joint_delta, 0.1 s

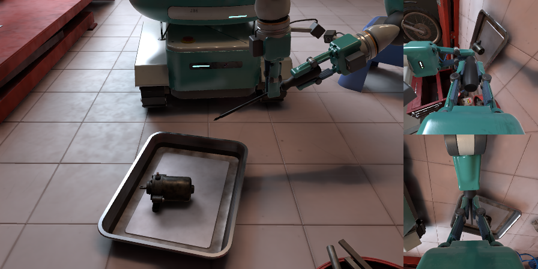R joints -24 78 65 -17 45 122, 549 92 224, -1 12 -99, 100 9 0, 6. L joints 26 68 77 48 63 -54, 543 156 246, 8 -90 -42, -7 42 -91, 22. Torso joints 18. Camera 1184 -122 566, -81 7 -58, 9 100 0

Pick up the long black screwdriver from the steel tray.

R500500499501501499524 L500500500500499500478
